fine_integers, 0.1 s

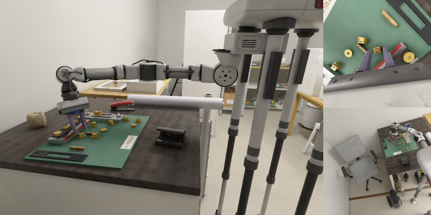R 851 229 55, -26 20 -95, 61 79 0, 32. Base. Camera 436 917 404, 10 -94 -33, -99 -11 1
85099,22936,5498,-9109,-26724,-1557,3224,0,0,0

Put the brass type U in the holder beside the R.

85099,22937,4598,-9106,-26725,-1556,3224,-16,-8,0
